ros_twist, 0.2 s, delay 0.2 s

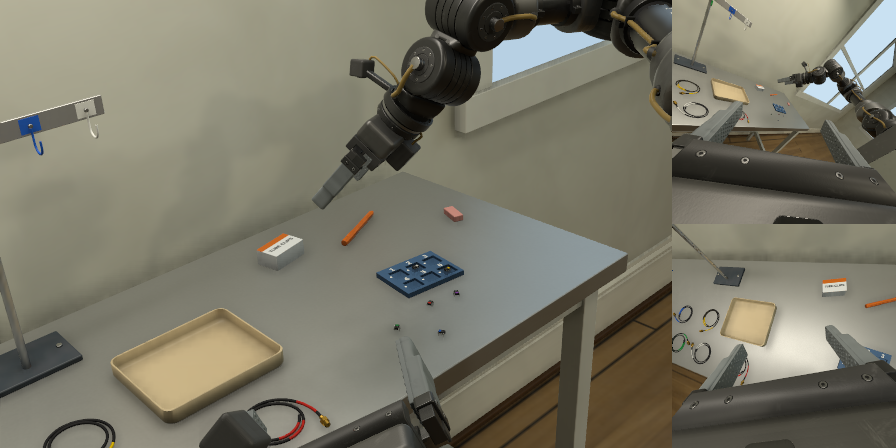R 469 -538 228, 64 -15 -75, -33 -94 -9, 110. L 432 30 323, 13 -99 -7, -90 -15 40, 110. Camera 371 484 684, 10 -89 -45, -99 -7 -7

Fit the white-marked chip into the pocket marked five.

right_twist: {linear: {x: -0.060, y: -0.066, z: -0.121}, angular: {x: 0.09, y: 0.17, z: -0.39}}
right_gripper: {position: 0.110}
left_twist: {linear: {x: 0.000, y: 0.000, z: 0.000}, angular: {x: 0.00, y: 0.00, z: 0.00}}
left_gripper: {position: 0.110}
